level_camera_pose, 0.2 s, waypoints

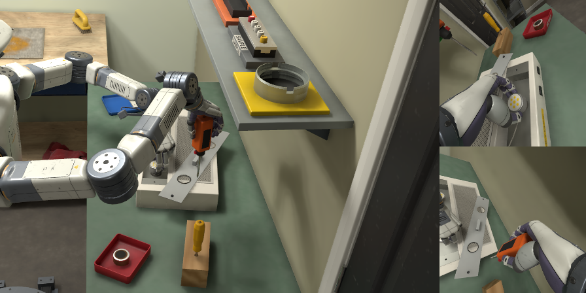R 33 870 1307, 0 100 0, 72 0 69, 35, tips 19 22 124, 20 74 126, 4 72 125, -13 70 122, -28 68 109. L -97 1108 1451, 2 100 1, -49 0 87, 39, tips 14 -18 124, 24 -73 125, 6 -71 125, -11 -43 56, -22 -42 51. Base. Camera 1179, 6 57 82, 99 -10 0
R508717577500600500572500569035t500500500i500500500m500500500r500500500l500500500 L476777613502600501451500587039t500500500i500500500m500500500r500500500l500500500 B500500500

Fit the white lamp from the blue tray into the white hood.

R508717577500600500572500569020t499534488i500480495m501490497r500495499 L476778613502600501452500587023t501483497i499509498m500508497l501500500
